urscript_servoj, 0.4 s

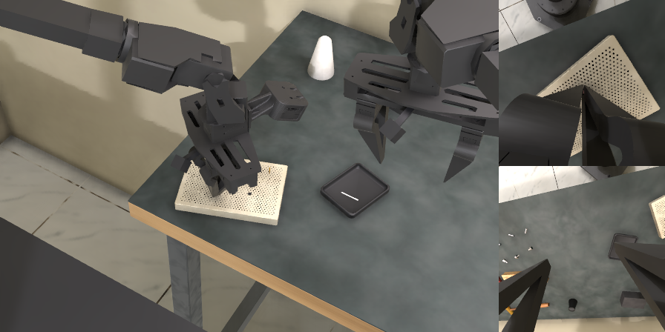R joints 45 16 81 -6 85 41, 380 -180 198, 5 -9 -99, -7 99 -10, 66. L joints 55 41 73 0 66 21, 361 48 27, 1 -1 -100, 55 83 0, 1. Camera -139 -268 732, 59 32 -74, 51 -86 3
servoj([0.7838, 0.2729, 1.4071, -0.1025, 1.4893, 0.7188]) # right
rq_move(0) # right
servoj([0.9517, 0.7074, 1.2695, -0.0004, 1.1507, 0.3628]) # left
rq_move(252) # left

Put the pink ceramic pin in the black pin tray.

servoj([0.9514, 0.7070, 1.2654, -0.0032, 1.1651, 0.3628]) # left
rq_move(255) # left
